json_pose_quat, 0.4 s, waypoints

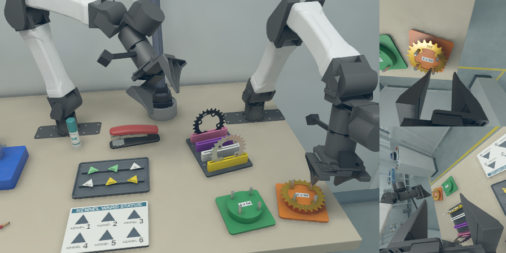R 336 -4 1049, 66 45 -60, -10 -74 -66, 75. L 448 349 874, 20 -4 -98, 16 99 0, 49. Camera 961 -15 1408, -82 9 -57, 12 99 -1
{"right": {"position": [0.336, -0.004, 1.049], "rotation": [0.318, -0.879, 0.169, -0.314], "gripper": 0.075}, "left": {"position": [0.448, 0.349, 0.874], "rotation": [0.101, 0.080, 0.992, -0.010], "gripper": 0.049}}

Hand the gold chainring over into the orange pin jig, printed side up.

{"right": {"rotation": [0.315, -0.880, 0.169, -0.312]}, "left": {"position": [0.415, 0.346, 0.925], "rotation": [0.185, 0.075, 0.980, -0.016], "gripper": 0.075}}
